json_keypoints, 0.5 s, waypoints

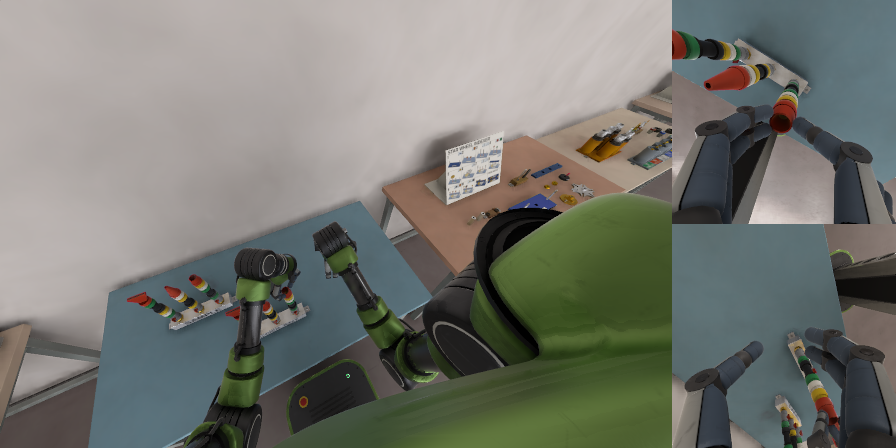R 435 -172 1072, -12 4 -99, -94 31 13, 45, tips 0 -32 145, 12 31 147, -12 31 147. L 423 -6 1076, -6 13 -99, 41 -90 -14, 21, tips 0 18 143, 12 -20 146, -12 -21 146. Base. Camera 100 -33 1788, 55 -26 -79, -43 -90 0
{"right": {"points": [449.4, -177.2, 1191.4, 465.3, -182.4, 1068.2, 403.8, -161.9, 1076.7], "thumb": [0.0, -31.7, 145.4], "index": [11.5, 30.8, 146.5], "middle": [-11.5, 30.8, 146.8]}, "left": {"points": [430.0, -21.1, 1194.8, 431.1, -24.4, 1073.1, 414.0, 12.8, 1078.9], "thumb": [0.0, 18.0, 143.0], "index": [11.5, -19.9, 145.7], "middle": [-11.5, -20.9, 145.7]}, "base": [0.0, 0.0, 0.000]}

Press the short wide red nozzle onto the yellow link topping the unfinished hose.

{"right": {"points": [449.7, -177.2, 1191.1, 465.5, -182.4, 1067.9, 404.0, -161.9, 1076.4], "thumb": [0.0, -31.4, 145.5], "index": [11.5, 30.9, 146.4], "middle": [-11.5, 30.2, 147.0]}, "left": {"points": [423.5, 28.0, 1281.7, 443.7, -6.7, 1158.4, 400.5, 81.6, 1165.8], "thumb": [0.0, 47.7, 145.3], "index": [11.5, -47.8, 146.9], "middle": [-11.5, -47.7, 146.8]}, "base": [0.0, -0.1, 0.000]}
